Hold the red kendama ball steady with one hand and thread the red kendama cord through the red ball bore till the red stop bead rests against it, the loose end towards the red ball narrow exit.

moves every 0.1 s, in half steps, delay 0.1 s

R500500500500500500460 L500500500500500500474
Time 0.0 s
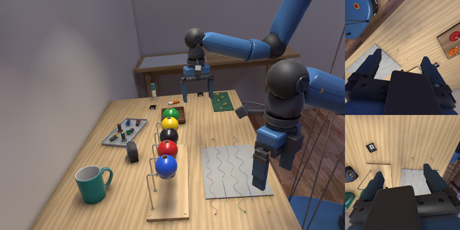C526 R513606499498600497598503518094e591566518 L545606375493600501422495438094e616574409

R499498489500502500460 L490498499494514506500
R498498474500508500460 L473498499483536518500
R496496463500512500500 L464492500477548524500
R496494456500514500460 L461484501477552524500
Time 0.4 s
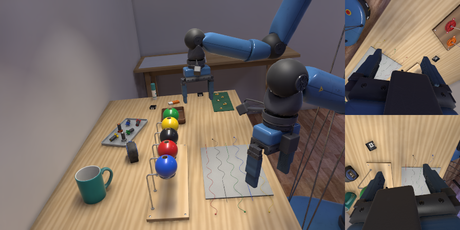C526 R513606496498600497599503514084e590565517 L541606375484599495413484453086e618574410

R497492453500514500460 L463478504476554521500
R499492453500514500460 L465472505476554519500
R499492453500514500464 L464468507476554519500
R499490453501514498500 L465466509474554519500
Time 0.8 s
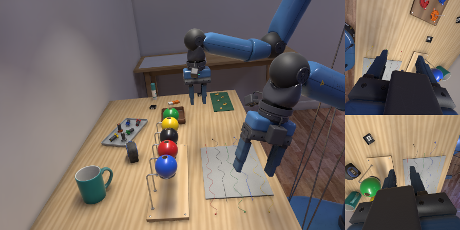C526 R512604485498600497600503504027e588564512 L533600375465593488407465496068e621575413

R499490453501514498500 L466466512475554517500
R499490453500514500500 L464464511475556517500
R501490454500514500500 L464464511475556517500
R499488453501514498500 L466462514474554519500
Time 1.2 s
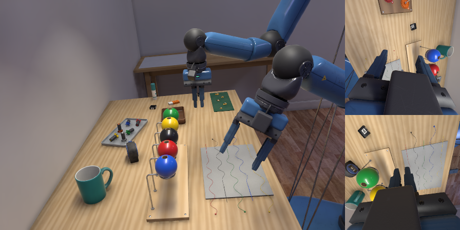C526 R512602475498600498600502493012e585561507 L525593378448585489420457542068e623575414

R502490452501516498500 L467462516473554518500
R502490452500516500500 L469462517473552518500
R501492454500514500500 L468462519473552518500
R501492454500514500500 L469462521473554518500
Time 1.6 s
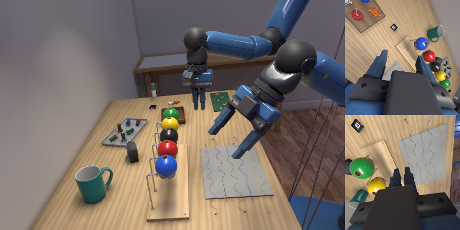C526 R512600464499600499598501481012e583558502 L518584382434575497451460577068e622575413

R503496454501516498500 L469464521473554518500
R504500453501518498500 L471466522473552518500
R502508458500518500500 L473466524473552518500
R502516469500516500500 L473466524472552520500
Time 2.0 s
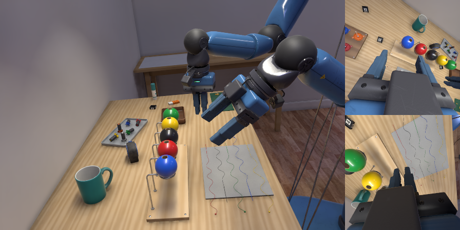C526 R513600454500600500595500469012e580554496 L511577386426566510491475597068e619575411

R503524480500510500500 L474466525472552520500
R501526490500506500500 L475466523472552520500
R501520498 L483476518478538514500
L493488508489518507500
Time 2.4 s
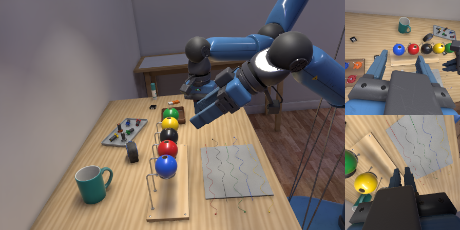C526 R513605450500600500592500462012e580552493 L506569391424559527531497595068e614573408

hold
hold
hold
R500500500
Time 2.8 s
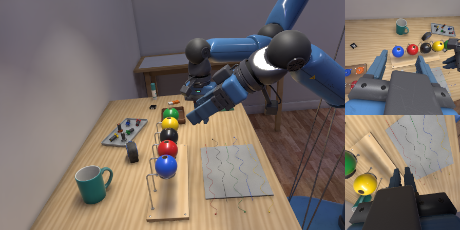C526 R513606450500600500592500462012e580552493 L505569392424559528536501593068e612573407

L500502500
R500510500e500510500 L500510500e500510500
R500524500e500526500 L500524500e500524500
R500538500e500538500 L500538500e500538500
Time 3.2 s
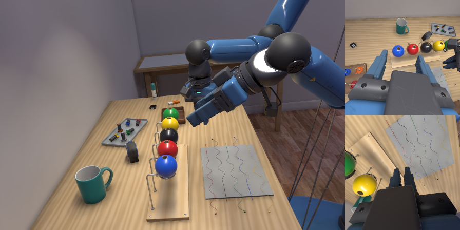C526 R513608450500600500592500462012e580553493 L505571392424559528535501594068e612573407

R500548500e500542500 L500548500e504544501
R500550500e500542500 L500550500e504544501
R500546500e500542500 L500546500e502542501
R500542500e500542500 L500542500e500542500
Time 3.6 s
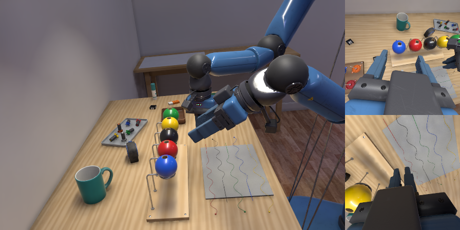C526 R513618450500600500592500462012e580562493 L505581392424559528535500594068e613582408

R500538500e500542500 L502538501e500542500
R500538500e500542500 L502538501e500542500
R500538500e500542500 L500538500e498540499
R500532500e500542500 L500532500e496540499
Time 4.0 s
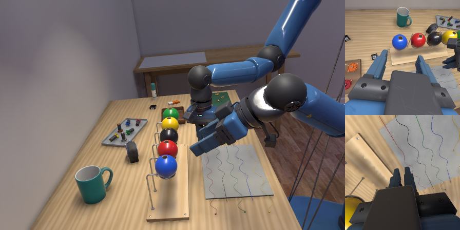C526 R513627450500600500592500462012e580571493 L505590392424559528535501594068e613592408

R500518500e500530500 L500518500e494528498
hold
hold
hold
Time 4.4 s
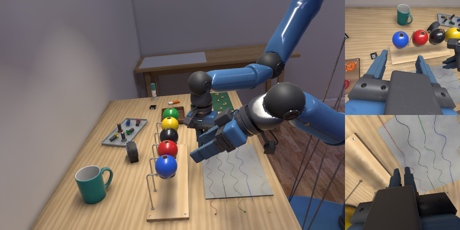C526 R513630450500600500592500462012e580577493 L505594392424559528535501594068e612598407

hold
hold
R504528499500502500500
R508556501
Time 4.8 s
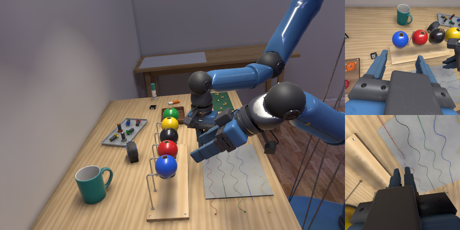C526 R513631450500600500592500461012e580577493 L505594392424559528535501594068e612598407

R509566499500502500500
R507560498500504500500
R506542500
R502524501
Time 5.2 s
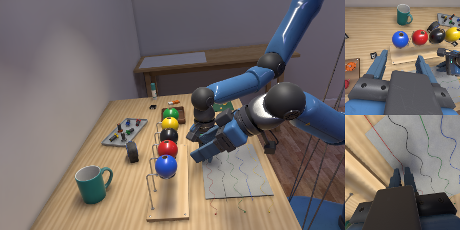C526 R515645450500600500591500459012e581578493 L505594392424559528535501594068e612598407

R500514500
R500510500
hold
hold
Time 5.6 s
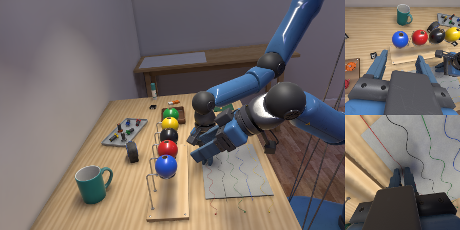C526 R515647450500600500591500459012e581578493 L505594392424559528535501594068e612598407

hold
R500506500500500500488
hold
hold
hold
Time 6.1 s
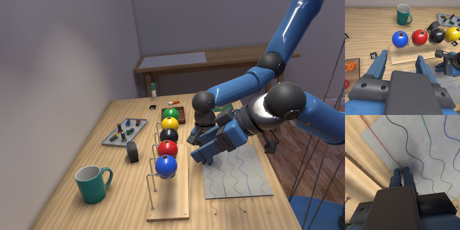C526 R515647450500600500591500459003e581578493 L505594392424559528535501594068e612598407

hold
hold
hold
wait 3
R499498502
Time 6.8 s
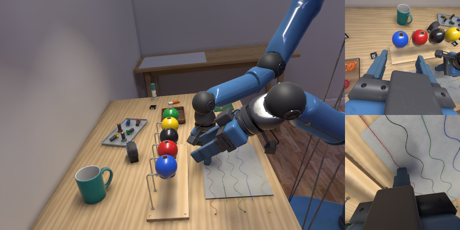C526 R515647450500600500591500459000e581578493 L505594392424559528535501594068e612598407

R499484502
R500460500
R502438501
R502444501
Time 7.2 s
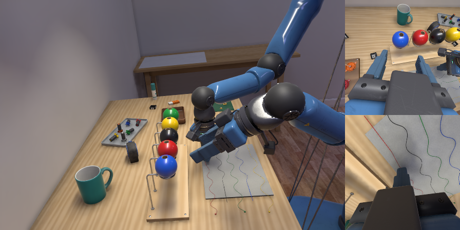C526 R515641450500600500591500459000e581578494 L505594392424559528535500594068e612598407

R500472500
hold
hold
hold
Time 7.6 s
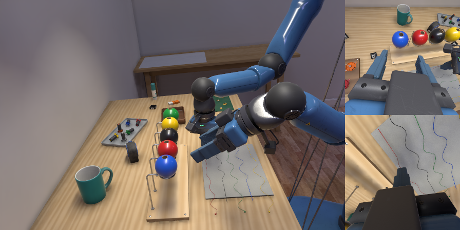C526 R515636450500600500591500459000e582579494 L505594392424559528535501594068e612598407

hold
hold
hold
R498476495496490505500
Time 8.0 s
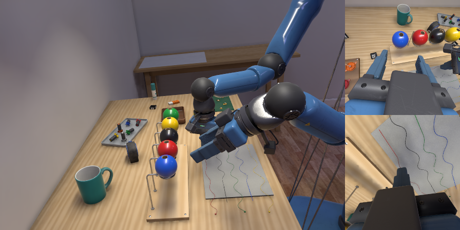C526 R515636450500600500591500459000e582578494 L505594392424559528535501594068e612598407

R495454490492478510500
R493448485492472512500
R492452480491470514500
R491456478488470515500
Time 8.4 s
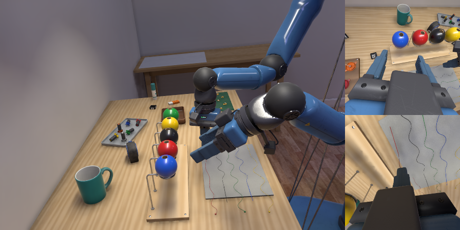C526 R513627447493600494597506475000e583580494 L505594392424559528535501594068e612598407

R491456478488470515500
R490456475490470516500
R490456473490468516500
R492456474488468515500
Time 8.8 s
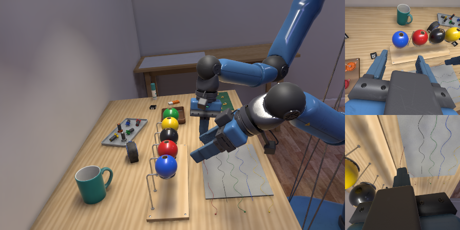C526 R511617442484597483599516497000e585581495 L505594392424559528535501594068e612598407

R492456474488470515500
R492456474490470516500
R493456472490470516500
R493454472490470516500
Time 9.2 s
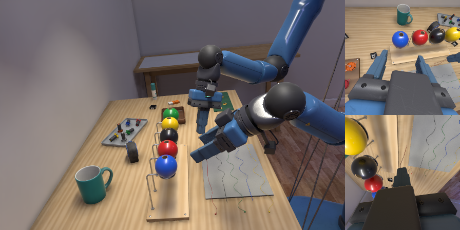C526 R509607436478593471594528519000e585581495 L505594392424559528535501594068e612598407

R495454473488470515500
R494456475488472517500
R494456475490472518500
R496456475490470516500
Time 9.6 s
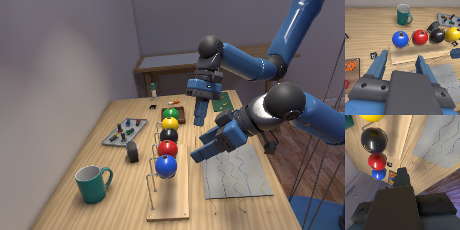C526 R508597430474587458583542536000e584580495 L505594392424559528535501594068e612598407

R496454475490470516500
R494454475490470518500
R491456476490470518500
R491456478490472518500
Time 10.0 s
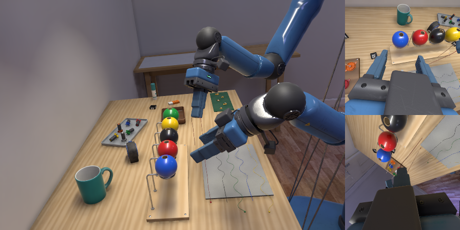C526 R507587424474580446567555550000e581578494 L505594392424559528535501594068e612598407

R488456479488472517500
R484458480487472519500
R481460481489472519500 L501500504500498500500
R477462481489472519500 L499502521501492503500
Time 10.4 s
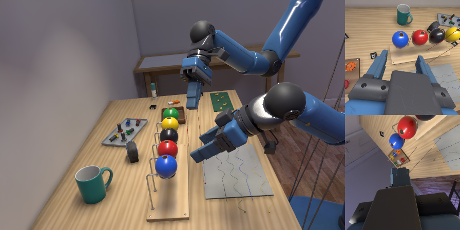C526 R504578420477572434547568557000e578575494 L505594392424559528535501594068e612598407

R474462485489472519500 L499502540502486505500
R470470490492472518500 L501502551502482505500
R464476494492476518500 L504504556500480506500
R463486496494486511500 L503506558502480507500
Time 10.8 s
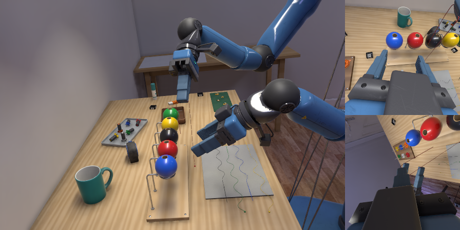C526 R497571416482564425523577560000e571570494 L505595401420556520524500597068e617599412

R464496500497496503500 L501506558504480508500
R468498502 L494510553501480509500
R474498502 L486516546501482509500
L474520531502486507500
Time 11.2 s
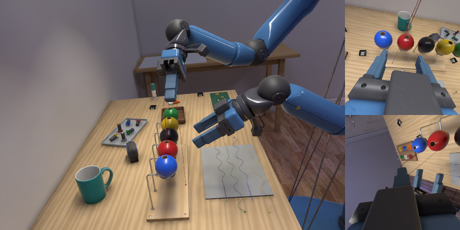C526 R489570416484561423519579559000e566564494 L504597413414551508509500600068e626601418

R497500501 L465522515501492504500
R500502500 L464518507
L470516502
hold
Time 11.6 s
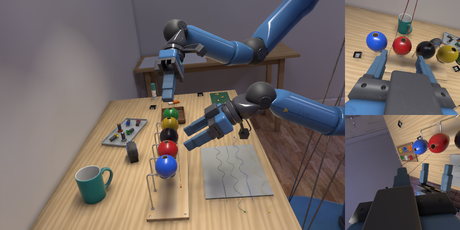C526 R488570416483561423519579559000e565563494 L497601417413548503504500600068e624601418

L496502499
hold
L502498501
hold
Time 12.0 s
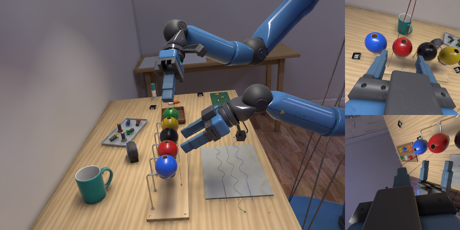C526 R488570416483561423519579559000e565563494 L496602416413548503504500600068e622600418

hold
hold
hold
hold
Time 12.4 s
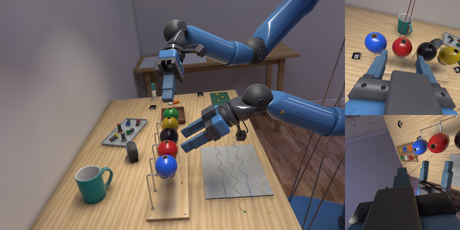C526 R488570416483561423519579559000e565563494 L496602416413548503504500600068e622600418

hold
hold
L500500500
hold
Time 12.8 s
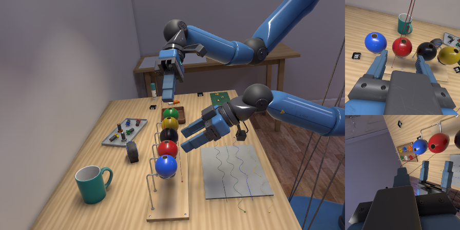C526 R488570416483561423519579559000e565563494 L496602416413548503504500600068e622600418

hold
hold
hold
hold
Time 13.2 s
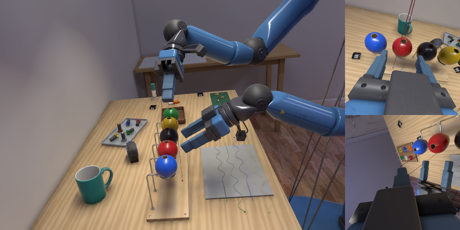C526 R488570416483561423519579559000e565563494 L496602416413548503504500600068e622600418

hold
hold
hold
hold
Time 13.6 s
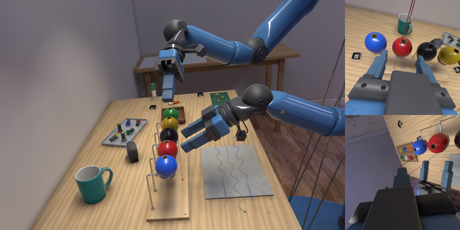C526 R488570416483561423519579559000e565563494 L496602416413548503504500600068e622600418

hold
hold
hold
hold
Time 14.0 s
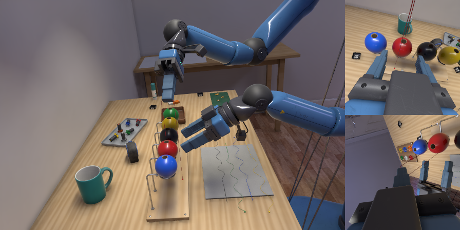C526 R488570416483561423519579559000e565563494 L496602416413548503504500600068e622600418

hold
hold
hold
hold
